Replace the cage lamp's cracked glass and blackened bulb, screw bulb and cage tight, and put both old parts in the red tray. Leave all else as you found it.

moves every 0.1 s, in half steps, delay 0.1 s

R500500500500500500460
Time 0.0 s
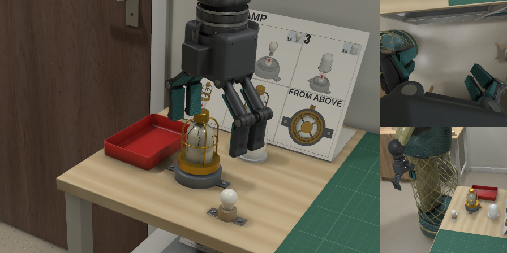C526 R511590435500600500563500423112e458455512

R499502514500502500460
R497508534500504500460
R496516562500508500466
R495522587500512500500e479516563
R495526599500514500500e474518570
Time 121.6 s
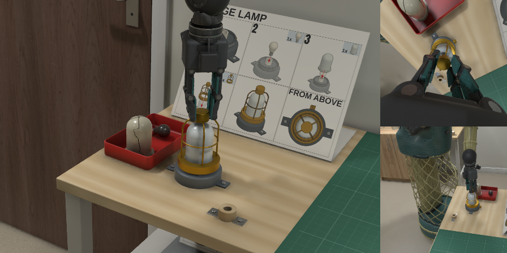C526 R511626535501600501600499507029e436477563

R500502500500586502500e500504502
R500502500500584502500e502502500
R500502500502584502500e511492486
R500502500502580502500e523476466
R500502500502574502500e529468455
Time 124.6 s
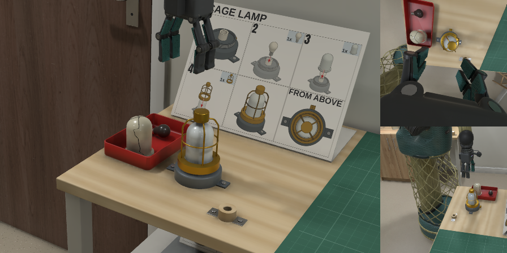C526 R502600534500600500577500436075e424450542

hold
hold
hold
hold
hold
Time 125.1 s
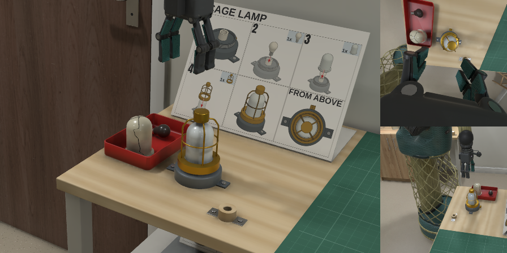C526 R502600533500600500577500436075e424450542

hold
hold
hold
hold
hold
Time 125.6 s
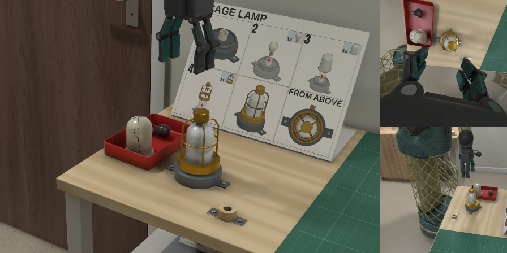C526 R502600533500600500577500436075e424450542

done
